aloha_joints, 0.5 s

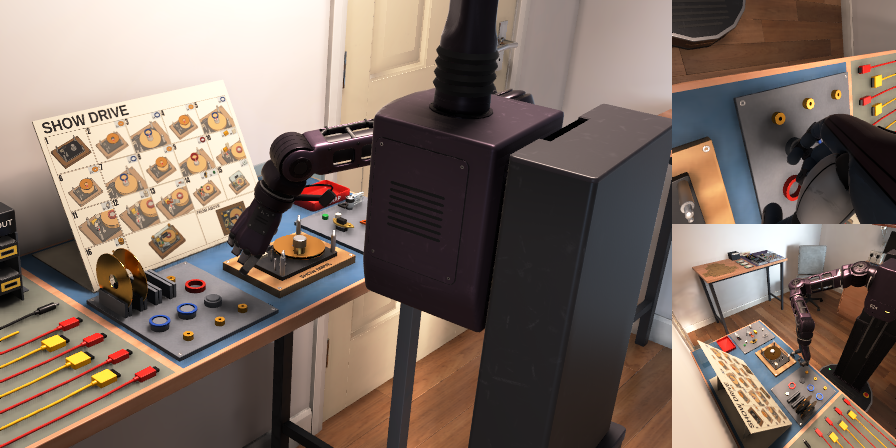R joints 63 53 -82 109 61 -61 -57, 493 -176 78, 54 -35 -77, -17 85 -50, 24, tips 13 14 91, 13 65 91, 5 36 62, -8 33 55, -18 33 50. Torso joints 742. Base. Camera -380 842 754, 52 -75 -41, -81 -59 6
[1.107, 0.919, -1.430, 1.900, 1.067, -1.064, -0.999, 0.30, 0.013, 0.014, 0.091, 0.013, 0.065, 0.091, 0.005, 0.036, 0.062, -0.008, 0.033, 0.055, -0.018, 0.033, 0.050, 0.742, 0.000, 0.000, 0.000]

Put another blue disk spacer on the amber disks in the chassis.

[1.033, 0.677, -1.258, 1.585, 1.320, -0.978, -0.536, 0.34, 0.013, 0.012, 0.090, 0.013, 0.068, 0.091, 0.005, 0.037, 0.063, -0.008, 0.033, 0.056, -0.018, 0.033, 0.050, 0.742, 0.000, 0.000, 0.000]
